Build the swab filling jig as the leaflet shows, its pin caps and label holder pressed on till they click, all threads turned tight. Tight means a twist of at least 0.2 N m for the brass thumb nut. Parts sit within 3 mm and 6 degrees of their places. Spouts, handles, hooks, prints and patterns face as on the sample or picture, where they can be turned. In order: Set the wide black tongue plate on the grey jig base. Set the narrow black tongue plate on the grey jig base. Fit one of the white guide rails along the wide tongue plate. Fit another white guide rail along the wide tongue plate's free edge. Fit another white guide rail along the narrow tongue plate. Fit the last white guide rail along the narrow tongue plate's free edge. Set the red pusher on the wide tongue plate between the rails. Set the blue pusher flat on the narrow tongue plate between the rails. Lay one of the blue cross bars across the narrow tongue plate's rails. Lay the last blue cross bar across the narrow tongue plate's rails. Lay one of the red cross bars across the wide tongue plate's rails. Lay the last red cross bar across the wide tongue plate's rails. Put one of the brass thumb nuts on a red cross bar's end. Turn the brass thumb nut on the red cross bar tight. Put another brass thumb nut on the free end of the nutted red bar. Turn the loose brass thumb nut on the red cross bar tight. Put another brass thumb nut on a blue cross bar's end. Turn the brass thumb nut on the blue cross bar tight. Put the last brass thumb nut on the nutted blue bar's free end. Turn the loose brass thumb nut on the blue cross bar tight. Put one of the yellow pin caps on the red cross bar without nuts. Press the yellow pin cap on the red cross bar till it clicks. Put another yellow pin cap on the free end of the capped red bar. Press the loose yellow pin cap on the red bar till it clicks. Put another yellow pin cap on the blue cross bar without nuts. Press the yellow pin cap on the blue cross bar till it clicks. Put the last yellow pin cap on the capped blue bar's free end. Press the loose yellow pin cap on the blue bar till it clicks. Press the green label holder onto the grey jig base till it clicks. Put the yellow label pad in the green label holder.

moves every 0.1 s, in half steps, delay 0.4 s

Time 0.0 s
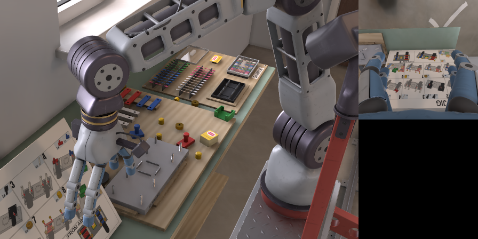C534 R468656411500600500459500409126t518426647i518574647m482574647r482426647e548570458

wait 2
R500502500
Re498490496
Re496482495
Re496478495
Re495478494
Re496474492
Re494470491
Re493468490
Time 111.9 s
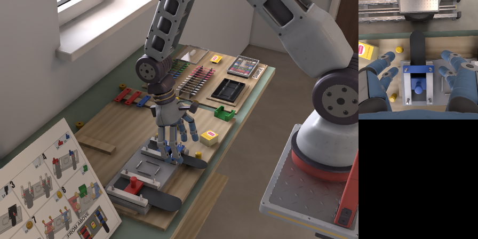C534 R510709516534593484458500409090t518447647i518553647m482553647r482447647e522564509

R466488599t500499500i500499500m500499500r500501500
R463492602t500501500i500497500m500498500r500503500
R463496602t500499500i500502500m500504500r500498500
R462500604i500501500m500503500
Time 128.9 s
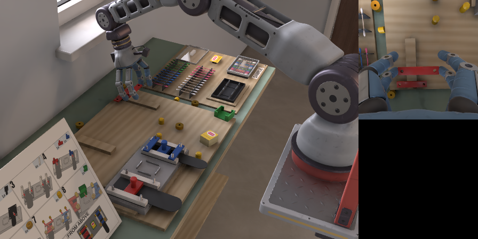C534 R477707587533593484458500409077t518453647i518547646m482550646r482449646e518607542

R517488388m500482500r500518500
R517492390497502500500m500481500
R516494389r500519499
R516496389m500480499r500520499
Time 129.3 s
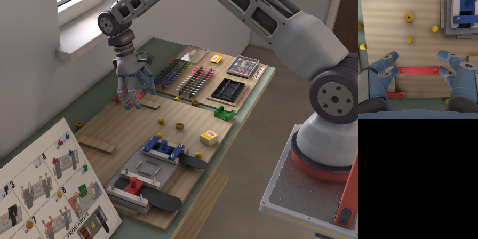C534 R480703565531594484458498409077t518453647i518547646m482551646r482450646e519586531

R517496388499500502500
R516498389m500479499r500521499
R516498389m500478499r500522499
R516502389
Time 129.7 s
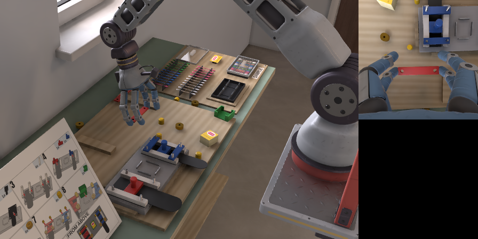C534 R483701542531594483458497409077t518453647i518547646m482550646r482450646e519574520

R516502389500500497500m500477499r500523499
R514504388
R514506388500500497500m500476499r500524499
R516510389500500497500r500525498
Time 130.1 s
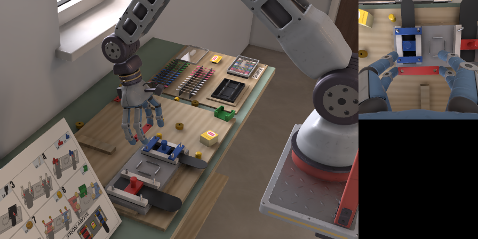C534 R486701519530594483458497409077t518453647i518547646m482550646r482450646e519566508

R515514396501500496500m500475498
R514516405m500474498r500526498
R510522427501500498500
R507524450501500498500m500473498r500527498
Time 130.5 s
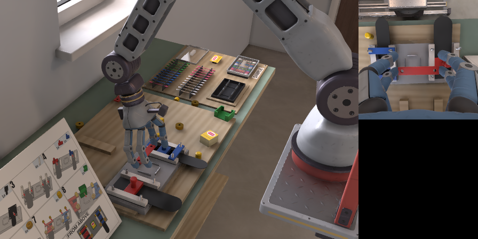C534 R489702495532593483458498409077t518453647i518547646m482550646r482450646e517563495

R504516475
Rm500472498r500528498
Rm500471497
Rr500529497
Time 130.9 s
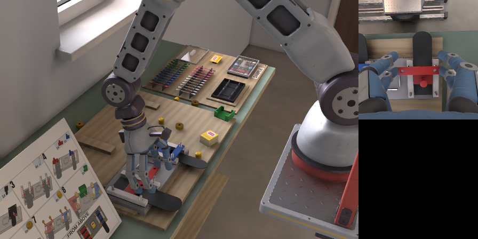C534 R492706478534593485458500409077t518453647i518547646m482550646r482450646e515563483

R499500502m500470497
R497504500r500530497
R494508501m500469497
R496510499m500469496r500531497
R497510500m500468496r500531496
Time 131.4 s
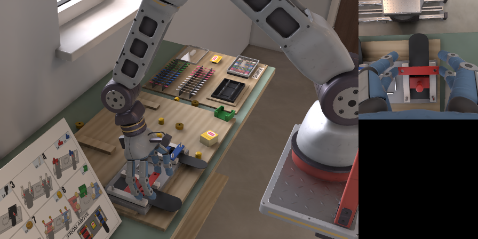C534 R492707476534593485458500409077t518453647i518547646m482550646r482450646e513564481

R500512500r500532496
R500512500m500467496
R500512500r500533496
R500510500m500466495
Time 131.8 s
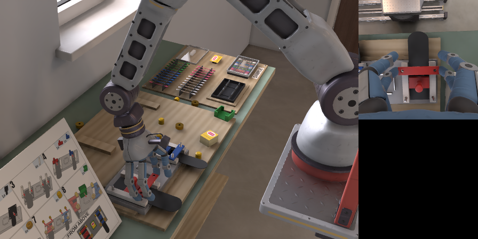C534 R491709476534593485458500409077t518453647i518547646m482550646r482450646e512565481

R500512500r500534496
R500510500m500465495r500534495
R500508500r500535495
Rm500464495
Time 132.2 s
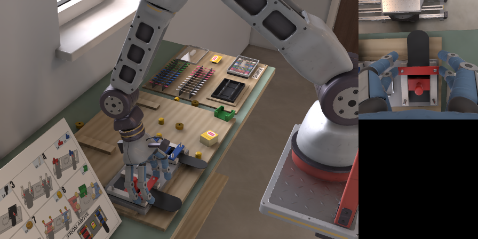C534 R491711476534593485458500409077t518453647i518547646m482550646r482450646e511567481

Rm500464494r500536495
hold
Rm500463494r500537494
hold
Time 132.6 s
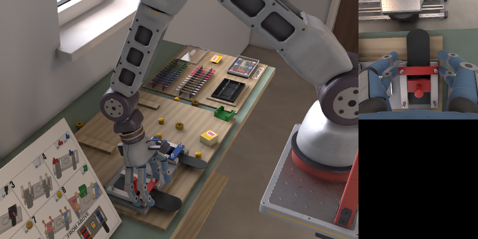C534 R491713476534593485458500409077t518453647i518547646m482550646r482450646e510569481

Rt500496500i500504500m500466495r500535495
Rt500493500i500507500m500469497r500531497
Rt500490500i500510500m500473499r500527499
Rt500489500i500511500m500478501r500522501
Ri500509500m500480502r500520502
Ri500505500m500482502r500518502
Rm500485502r500515502
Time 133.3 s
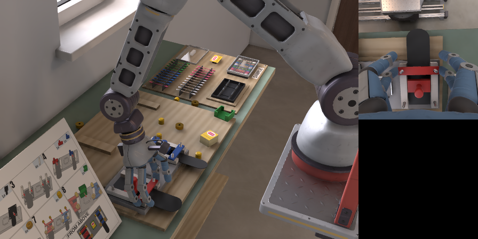C534 R491713476534593485458500409084t518450647i518550647m482550646r482450646e510569481

Rm500487501r500513501
Rm500489501r500511501
Rm500491501r500509501
Rm500493500r500507500
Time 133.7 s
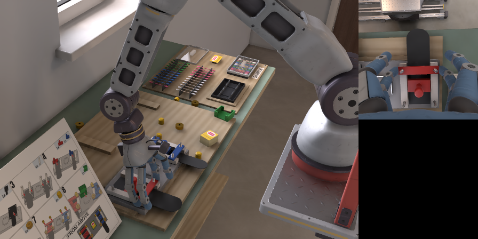C534 R491713476534593485458500409106t519439647i518561647m482550649r482450649e510569481

Rm500495500r500505500
Rm500497500r500503500
Rm500499500r500501500
Rm500501499r500499499
Rm500503499r500497499
R500500500m500504499r500496499
Rm500506499r500494499
Rm500507499r500493499
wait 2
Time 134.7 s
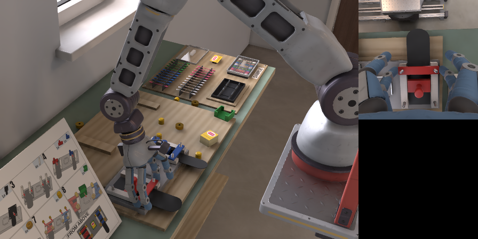C534 R491713476534593485458500409106t519439647i518561647m482553648r482447648e510569481

hold
Rr500499500
Rm500501500
hold
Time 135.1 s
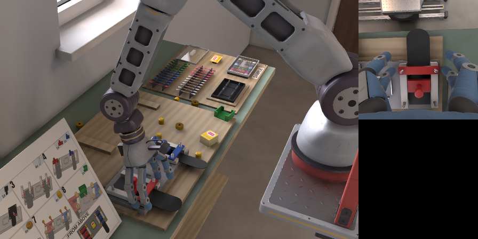C534 R491713476534593485458500409106t519439647i518561647m482560647r482440647e510569481

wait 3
R500478500
R500458503500502500500t500502500i500499500m500499500r500501500
R496454515502512501500t500501500m500500499r500501500
R492466534503524502500t500505501i500493501m500494501r500506501
R484472565509544504500t500501500i500499500m500499500r500500499
R479478592512562507500t500499500m500499500r500499500
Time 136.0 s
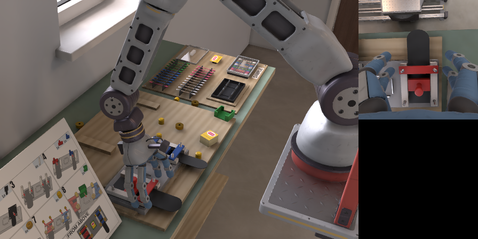C534 R491710476534593485458500409106t519439647i518561647m482561647r482439647e511568481

R476482609517576508500t500502500i500495500m500494500r500504500
R474488615517580508500t500500499i500500499m500500499r500501500
R471490618517582508500t500502500i500498500m500498500r500503500
R473494620514584508500t500499500i500502500m500503500r500499500
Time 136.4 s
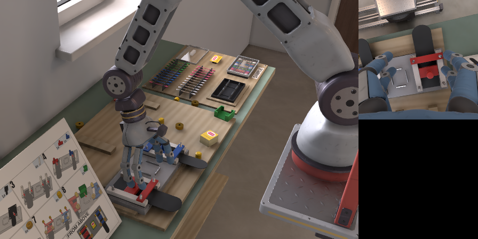C534 R489703485528594482439503421100t519442647i518558647m482558647r482441647e516562486

R474494618512584507500
R471498618511584508500m500501500
R472498617510584507500
R471500618508586509500
